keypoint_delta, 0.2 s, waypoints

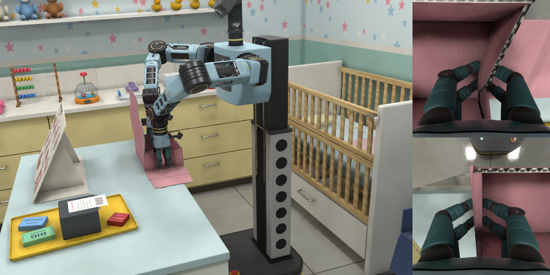R -266 627 1791, 0 100 0, 31 0 -95, 6, tips 18 -14 129, 19 7 128, -19 7 128, -19 -14 129. L -211 646 1579, 0 100 0, 31 0 -95, 0, tips 20 8 129, 19 -7 129, -19 -6 128, -19 8 129. Base. Camera 1481, -2 32 95, 100 5 0

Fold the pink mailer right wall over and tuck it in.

R498505500500499504503499496t500497500i500503500m500503500r500497500 L500513499501499502501499502t500492497i500512495m500515492r500485493 B500500500
